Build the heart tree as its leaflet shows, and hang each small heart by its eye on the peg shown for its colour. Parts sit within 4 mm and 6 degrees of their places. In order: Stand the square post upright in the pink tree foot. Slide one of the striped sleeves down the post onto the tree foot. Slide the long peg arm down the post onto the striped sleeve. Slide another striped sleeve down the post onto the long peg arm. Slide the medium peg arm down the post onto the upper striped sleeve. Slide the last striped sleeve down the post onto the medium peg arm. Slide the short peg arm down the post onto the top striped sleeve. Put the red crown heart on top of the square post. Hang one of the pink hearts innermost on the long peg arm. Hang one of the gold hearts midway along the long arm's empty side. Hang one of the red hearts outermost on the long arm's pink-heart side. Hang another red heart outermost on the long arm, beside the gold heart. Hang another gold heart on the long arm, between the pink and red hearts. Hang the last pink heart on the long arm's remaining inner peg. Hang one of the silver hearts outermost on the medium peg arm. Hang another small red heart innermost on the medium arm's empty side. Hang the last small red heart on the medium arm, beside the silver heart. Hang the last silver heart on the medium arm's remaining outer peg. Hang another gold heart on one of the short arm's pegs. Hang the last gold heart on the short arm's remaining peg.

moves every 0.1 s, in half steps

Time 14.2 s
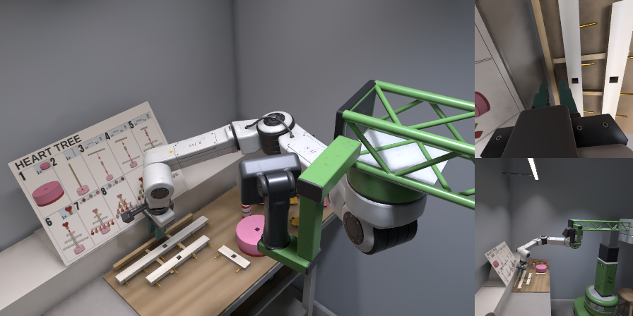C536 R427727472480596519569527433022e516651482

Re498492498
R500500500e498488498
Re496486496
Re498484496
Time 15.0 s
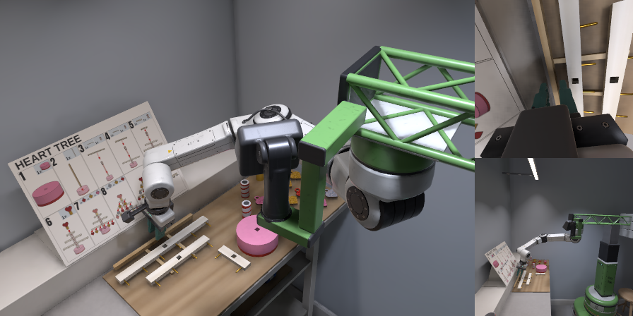C536 R427727472481596519569527433022e514644480

Re496484494
Re496484494
Re496484494
Re498486494
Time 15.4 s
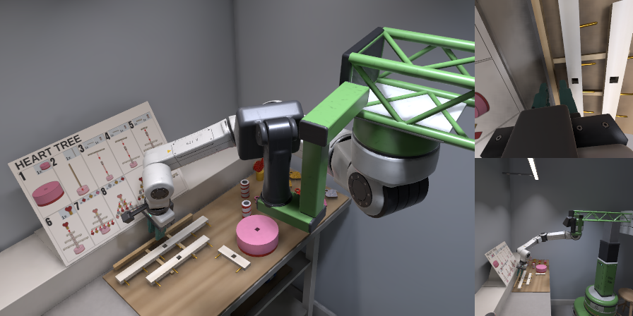C536 R427727472481596519569527433022e513641479

Re498486494
Re498486492
Re496484492
Re496484492
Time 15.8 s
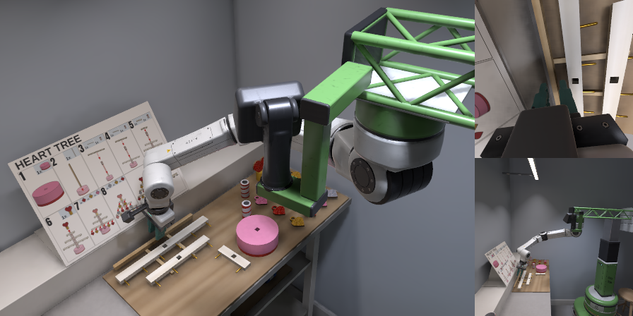C536 R427727472481596519569527433022e512638478

Re496486492
R500496500e498488492
Re496492494
hold
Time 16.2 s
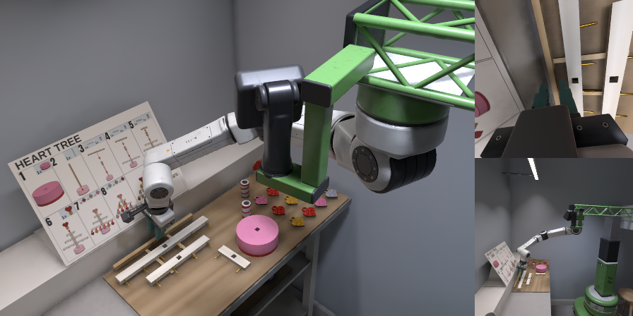C536 R427727472481596519569527433022e511635476

hold
hold
hold
hold
R496514502
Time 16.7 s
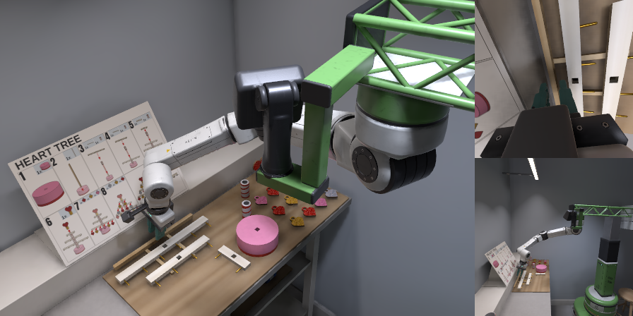C536 R427727472481596519569527433022e511635476

R494528504
R492532504
R492528506500500502500
R494526506
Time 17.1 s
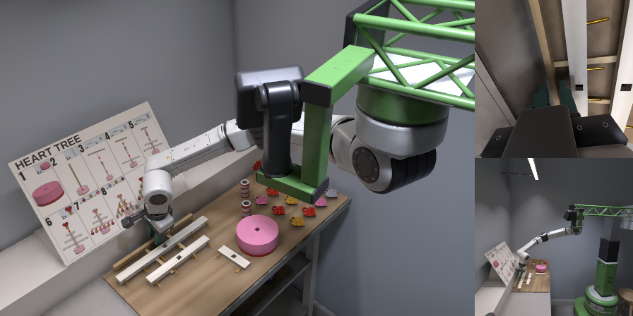C536 R425734473480596519569528433022e510639473

R496522504
R498512502
hold
hold
R500500498500500500478
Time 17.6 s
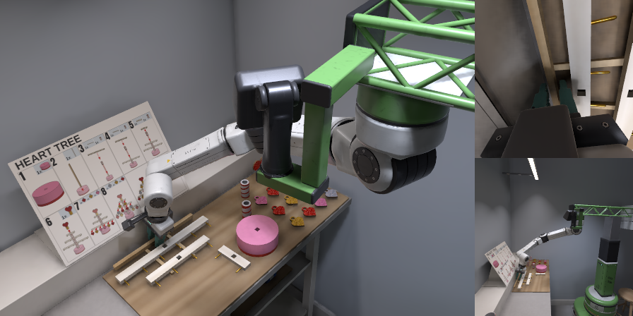C536 R425737474480596519569528433022e509641472

hold
hold
hold
hold
hold
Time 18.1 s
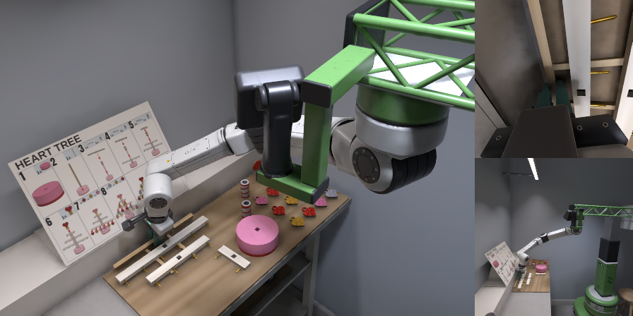C536 R425737474480596519569528433012e509642472

hold
hold
R502494500
R506474496
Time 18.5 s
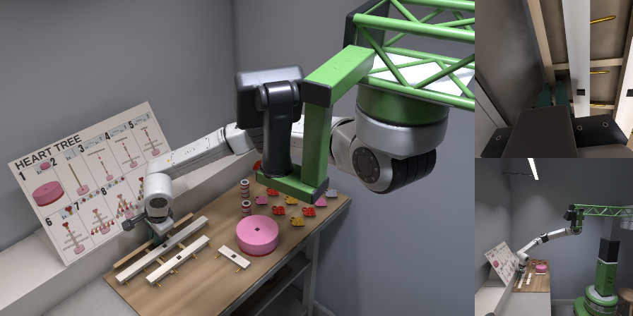C536 R425736473480596519569528433011e509641472

R512452492
R526428487496500502500
R542416487490498506500
R564420493480498512500
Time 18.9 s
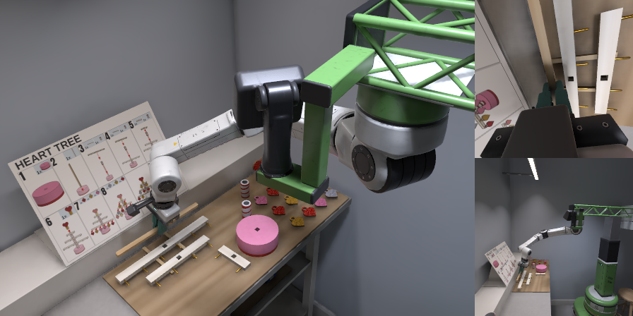C536 R432721471476596515568528433011e517633480

R578434496472496519500
R586440500468494521500
R588440500466494521500
R588442498466494523500
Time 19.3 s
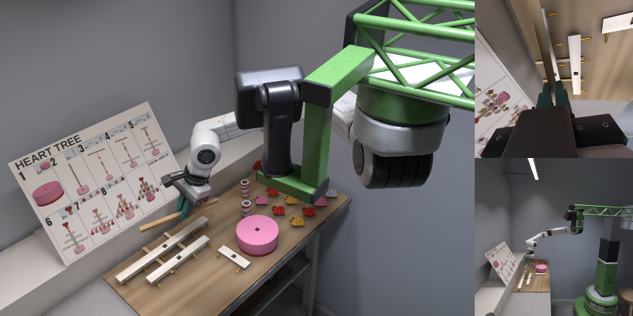C536 R450708470461592493567523429011e547631489

R586444498468494523500
R582446500468494523500
R578448500466494523500
R572454501466494523500
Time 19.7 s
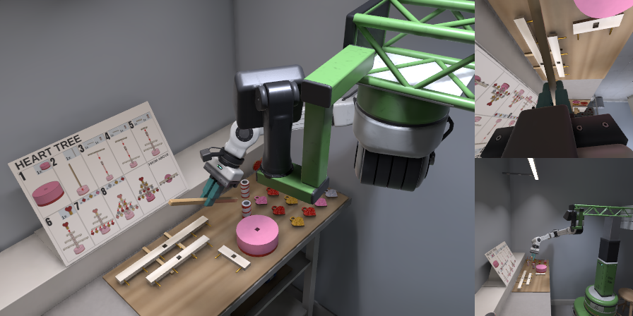C536 R467696470448580471567517428011e577637486

R566458501468494523500
R562464501468494523500
R558468501466494523500
R554472501466496523500
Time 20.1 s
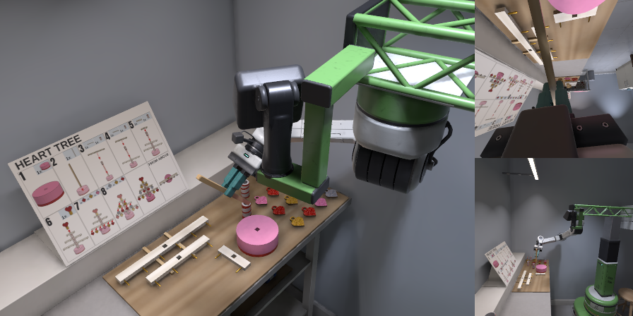C536 R481689470437561452567512427011e595650475

R548476501468496523500
R542482501470494523500
R538488501468494521500
R534492501468494521500
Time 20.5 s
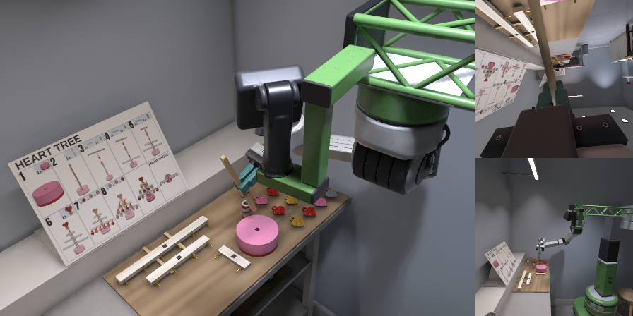C536 R490685470431538439568506427011e601661465

R532492501468494523500
R532492501468494523500
R532494501470494521500
R530498503472494519500
